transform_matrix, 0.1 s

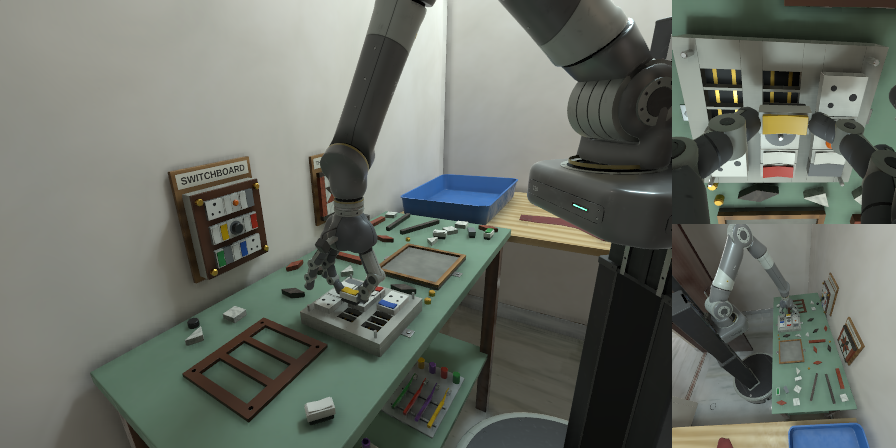R 526 -56 911, 4 -3 -100, 78 -62 5, 39, tips 0 -32 176, 30 94 176, 0 31 178, -30 95 176. Base. Camera 532 603 1291, 2 -94 -33, -100 0 -8
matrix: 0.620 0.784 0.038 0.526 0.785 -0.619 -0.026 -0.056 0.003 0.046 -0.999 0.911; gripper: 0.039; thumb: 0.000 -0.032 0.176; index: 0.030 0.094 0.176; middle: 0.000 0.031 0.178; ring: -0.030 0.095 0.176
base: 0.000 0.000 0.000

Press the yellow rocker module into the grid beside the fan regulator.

matrix: 0.621 0.783 0.039 0.526 0.784 -0.620 -0.024 -0.056 0.005 0.045 -0.999 0.910; gripper: 0.024; thumb: 0.000 -0.020 0.172; middle: 0.000 0.012 0.172
